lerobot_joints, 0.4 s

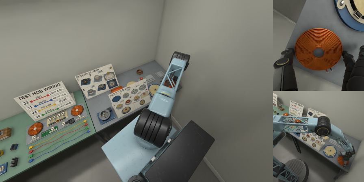R joints 68 85 0 56 0 40 -87, 364 -768 25, 0 0 -100, 95 31 0, 152, tips 0 -91 176, 30 125 157, 0 89 178, -30 125 157. Torso joints 852. Base. Camera -6 155 1132, 43 -38 -82, -67 -75 0
{"j1.pos": 68.2, "j2.pos": 85.1, "j3.pos": -0.4, "j4.pos": 55.6, "j5.pos": 0.4, "j6.pos": 39.6, "j7.pos": -86.7, "grip.pos": 100, "thumb_x.pos": 0.0, "thumb_y.pos": -91.2, "thumb_z.pos": 176.1, "index_x.pos": 30.3, "index_y.pos": 124.7, "index_z.pos": 156.8, "middle_x.pos": 0.0, "middle_y.pos": 89.1, "middle_z.pos": 178.4, "ring_x.pos": -30.3, "ring_y.pos": 124.7, "ring_z.pos": 157.0, "t1.pos": 851.7, "forward.pos": 0.0, "left.pos": 0.0, "turn_left.pos": 0.0}

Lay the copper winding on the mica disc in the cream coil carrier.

{"j1.pos": 68.2, "j2.pos": 85.1, "j3.pos": -0.4, "j4.pos": 55.6, "j5.pos": 0.4, "j6.pos": 39.5, "j7.pos": -86.7, "grip.pos": 87, "thumb_x.pos": 0.0, "thumb_y.pos": -74.0, "thumb_z.pos": 180.0, "index_x.pos": 30.3, "index_y.pos": 119.7, "index_z.pos": 161.3, "middle_x.pos": 0.0, "middle_y.pos": 62.7, "middle_z.pos": 183.2, "ring_x.pos": -30.3, "ring_y.pos": 121.2, "ring_z.pos": 159.5, "t1.pos": 851.7, "forward.pos": -0.1, "left.pos": 0.0, "turn_left.pos": 0.0}
